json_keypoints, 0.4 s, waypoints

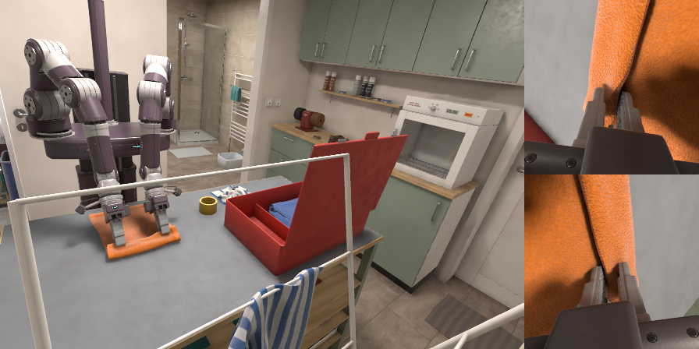R 427 -68 869, 63 0 -78, 78 -1 63, 18. L 430 74 870, 62 0 -78, -78 0 -62, 18. Base. Camera 1230 -202 1462, -70 61 -38, 61 78 13
{"right": {"points": [351.9, -67.8, 962.2, 412.3, -68.2, 856.7, 442.0, -68.4, 880.6]}, "left": {"points": [355.7, 73.9, 964.0, 415.5, 74.1, 858.2, 445.4, 74.3, 882.0]}, "base": [0.0, 0.0, 0.000]}

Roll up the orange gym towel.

{"right": {"points": [345.6, -68.0, 967.0, 397.6, -68.5, 856.8, 432.0, -68.7, 881.0]}, "left": {"points": [348.8, 73.8, 968.7, 400.4, 73.9, 858.4, 434.2, 74.1, 881.9]}, "base": [0.1, 0.0, 0.000]}
